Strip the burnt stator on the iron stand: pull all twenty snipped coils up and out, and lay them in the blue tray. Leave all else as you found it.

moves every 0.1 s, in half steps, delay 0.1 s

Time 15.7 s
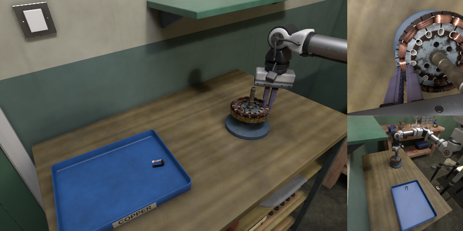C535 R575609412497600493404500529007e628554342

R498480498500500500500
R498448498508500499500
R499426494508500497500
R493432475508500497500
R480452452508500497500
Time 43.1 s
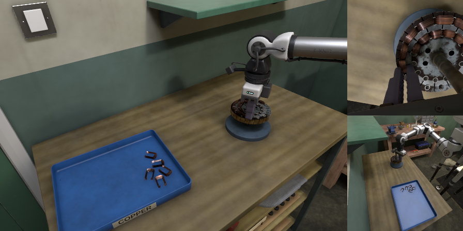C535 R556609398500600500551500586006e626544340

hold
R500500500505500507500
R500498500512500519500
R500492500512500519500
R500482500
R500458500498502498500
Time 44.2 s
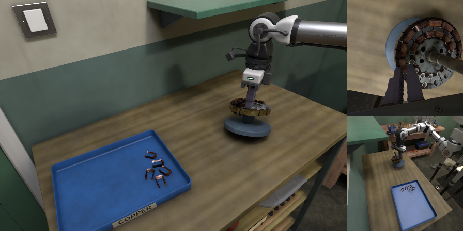C535 R552594398499600500551501586007e624539341

R395538485e437504548
R395544481
R395532479498500500500
R395524481494500503500
R393524483489500507500
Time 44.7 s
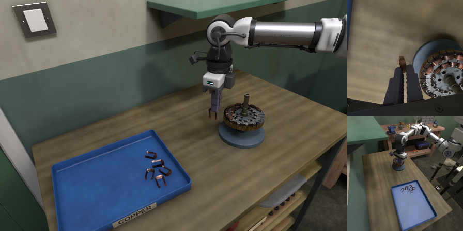C535 R525598393500600500551500586007e607540353

R393524483483500512500
R393524483481500512500
R393524483481500512500
R393524483481500512500
R393524483481500512500
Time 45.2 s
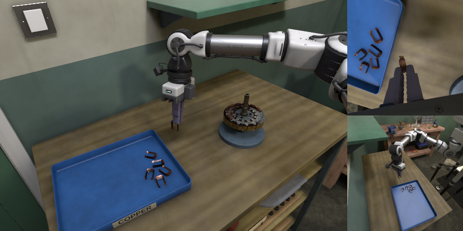C535 R492605387490598483550520584007e581551365

R399532484481500512500
R412548487479500513500
R438558490483500510500
R469558494487500510500
R490544497493502507500
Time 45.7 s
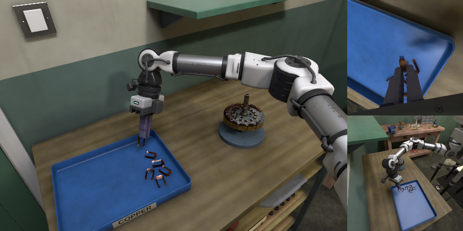C535 R470617383481592466547539579007e565564368

R498526500
R500510500500500500500
R500506500
hold
hold
R500506500500500498510
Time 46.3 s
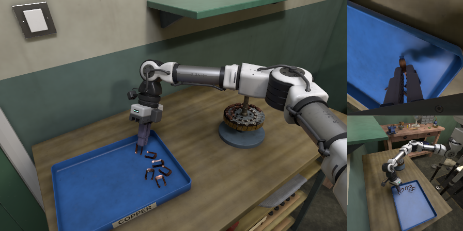C535 R469621383478591464546542578007e565567368

hold
hold
hold
hold
hold
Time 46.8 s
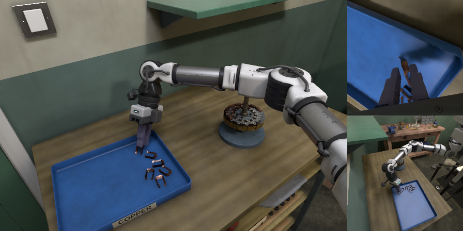C535 R469622383479591463546542578017e565567368

R506486503
R518468512
R536456518502504500500
R561452519506510497500
R583456516509518495500
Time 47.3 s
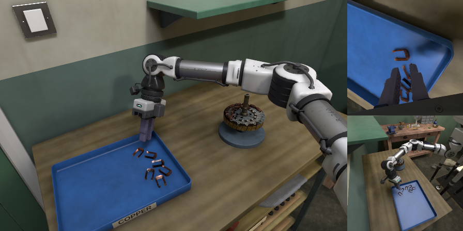C535 R473617385478591465547542578017e568564368

R594464512513524490500
R600470510515530488500
R602474509514530486500
R602474509512530486500
R602476511510530485500
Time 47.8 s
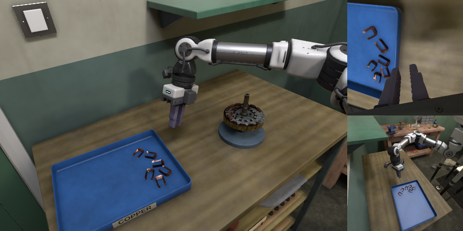C535 R498607389480596481568528568017e593552363

R602478513510530485500
R603482515510530483500
R603486519510532483500
R601494522508532483500e550488464
R587506519506526483500e543514476
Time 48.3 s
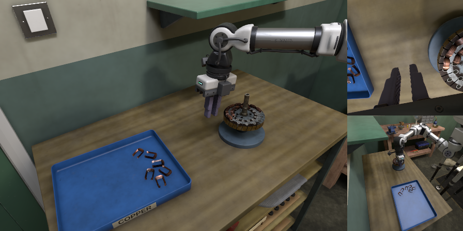C535 R527601393491599496588510547017e611540351

R562522514504520487500e525514489
R533524508503512492500e511506495
R514514502501506496500
hold
hold
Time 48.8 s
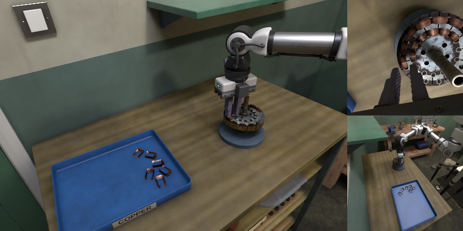C535 R542605396500600500595500532017e618542347

hold
R500510500
R502518500500498500500
R502520500
R502518500
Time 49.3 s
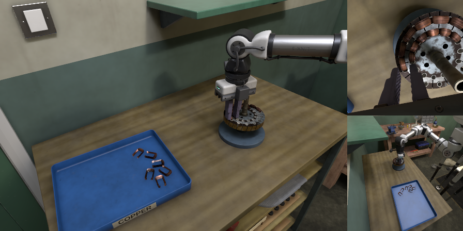C535 R542608396500600500595500533017e618543347

R500512498
hold
hold
R500500500500500500483
hold
hold
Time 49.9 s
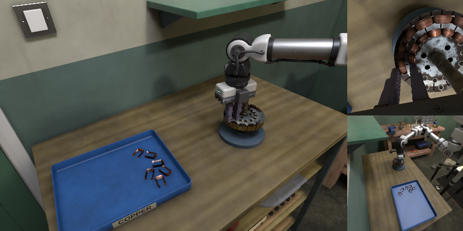C535 R542609396500600501595500533016e618544347

hold
hold
hold
R502500502506500501500
R502500502519500506500
R500496502519500508500
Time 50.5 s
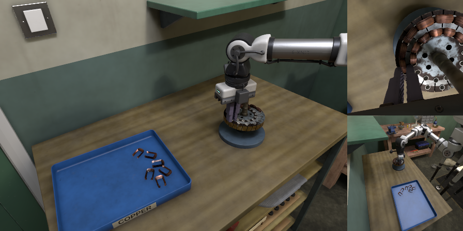C535 R542609396500600502595500533007e619544347

R502494502
R500490502500500500500
hold
hold
hold
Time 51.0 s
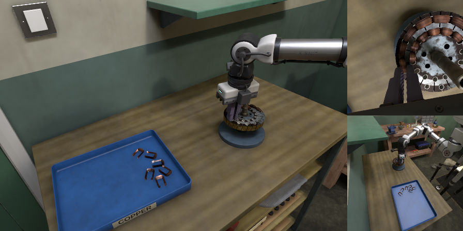C535 R542608396497600509594500533007e622543345

R500500502
R500478502498500498500
R500438502492500497500
R485424494489500495500
R458444483491500495500e463492525
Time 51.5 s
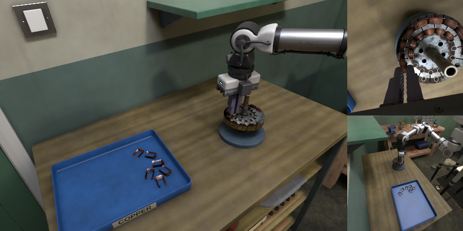C535 R541598396499600504594500533007e618538345

R432476474494500497500e456516538
R413504467e447514541
R404520462
R402526460
R402526460499500504500
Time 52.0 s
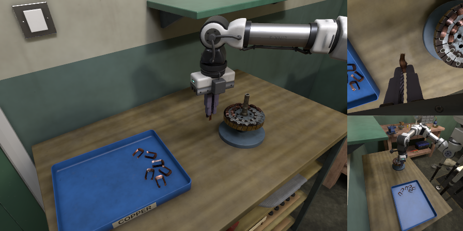C535 R520597387500600501594499533007e607540353

R400526460497500508500
R398526460494500515500
R398526460493500523500
R398526458491500527500
R396524459490500530500
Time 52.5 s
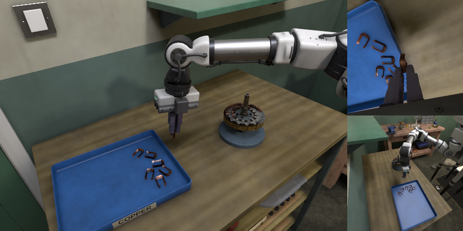C535 R490605375485599495593516533007e589547363

R403532462489500528500
R415548468491502527500
R439558477493502525500
R468558488495500521500
R489546495496500513500
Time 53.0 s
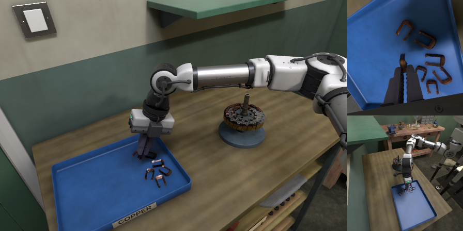C535 R470618367463592487587539530007e583562367

R498528500499500506500e508528499
R500512502e504516501
hold
hold
hold
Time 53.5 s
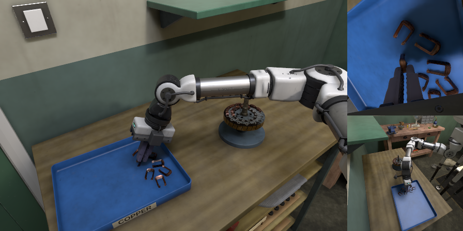C535 R470622367460591487586542530007e584566367

hold
R500498500500500500510
hold
R500500500
hold
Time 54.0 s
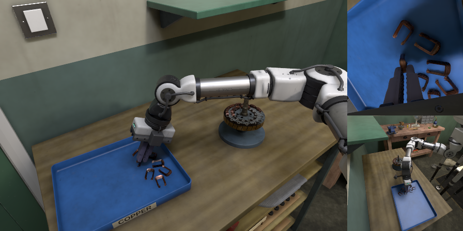C535 R470622367460591487586542530017e584566367

hold
hold
R508490501
R521472505
R544458513500500498500
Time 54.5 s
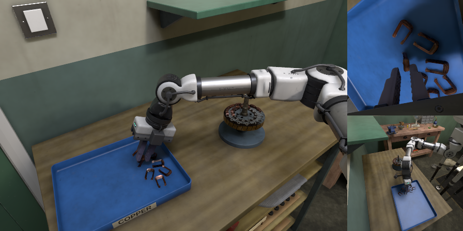C535 R472619368460591487586542530017e586565366

R569458518501500494500
R587464521503500492500
R598474524504500487500
R602480526504498485500
R602484526504500483500
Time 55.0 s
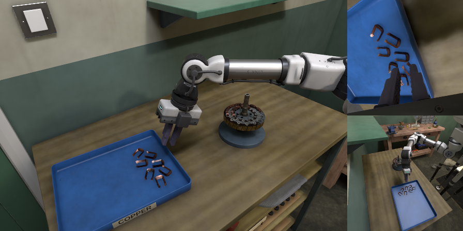C535 R496610374468594490589533531017e603557360

R602484526504500483500
R602482526504500483500
R604482525506500483500
R604484525506500483500
R602484526504500485500e549486460
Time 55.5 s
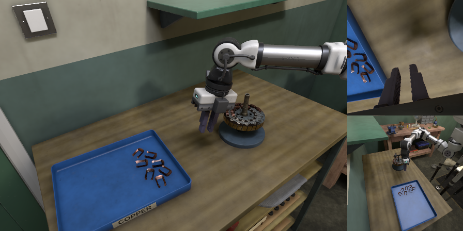C535 R524606381483598495593518532017e618550349

R602482526504500485500
R602482526506500483500
R602482526506500483500
R600484530504500485500
R599486536503500490500
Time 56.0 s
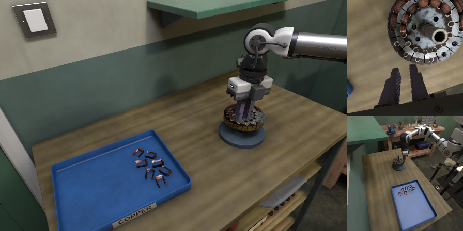C535 R550601388496600499594504532017e628546340

R585492550501500494500
R563500567
R539516568
R516532550
R503538528
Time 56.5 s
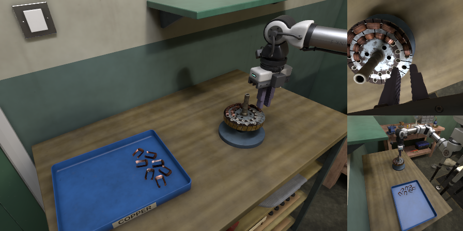C535 R567602403500600500595500533017e631546337

R499534510
R498528502
R498518500
R498510500
hold
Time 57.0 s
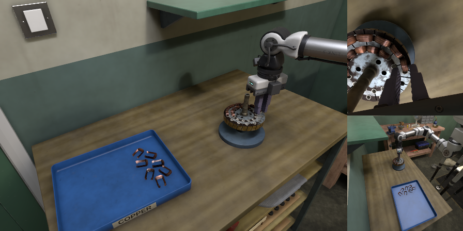C535 R567609405500600500595500533017e630551339

hold
R500502500500500500483
hold
hold
hold
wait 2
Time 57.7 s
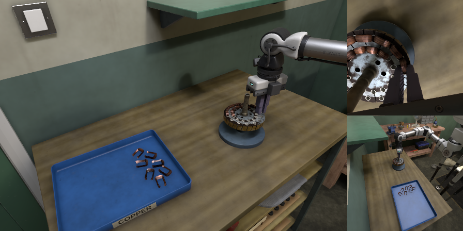C535 R568609405500600500595500532007e630551339

R498502500502500500500
R500500500513500504500
R500500500521500507500
R500498500
R498492500
R498492500500498500500
